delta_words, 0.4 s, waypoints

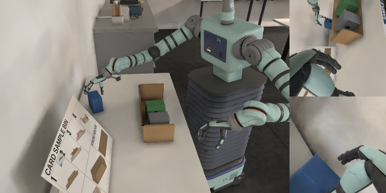R -294 675 1116, -28 95 -14, -85 -31 -43, 81, tips 13 -11 103, 18 89 104, 4 89 105. L 244 619 651, -33 91 -27, 75 8 -65, 50, tips 13 -8 104, 18 -70 105, 3 -71 105. Base. Camera 1511, 0 53 85, 100 1 0

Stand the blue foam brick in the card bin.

R down 37 tipaway 0t500500500i500500499m500501500 L right 0 close 1t500499500m500500500 B500500500
